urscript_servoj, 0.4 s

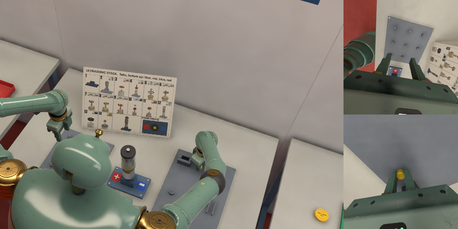R joints 78 25 -102 47 112 -75 -22, 589 -273 14, 0 0 -100, -92 39 0, 20. L joints 89 64 -85 122 122 -111 3, 403 278 224, 0 0 -100, 100 -2 0, 50. Torso joints 338. Base. Camera -391 -360 1641, 59 15 -79, 33 -94 7
servoj([1.3635, 0.4433, -1.7763, 0.8268, 1.9479, -1.3156, -0.3838]) # right
rq_move(209) # right
servoj([1.5599, 1.1106, -1.4754, 2.1326, 2.1358, -1.9296, 0.0523]) # left
rq_move(139) # left
set_torso([0.338])
set_base([0.000, 0.000, 0.0000])

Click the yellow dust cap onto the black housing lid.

servoj([1.4555, 0.5238, -1.7775, 1.0127, 1.9640, -1.4043, -0.2534]) # right
rq_move(227) # right
set_base([0.000, 0.000, -0.0005])
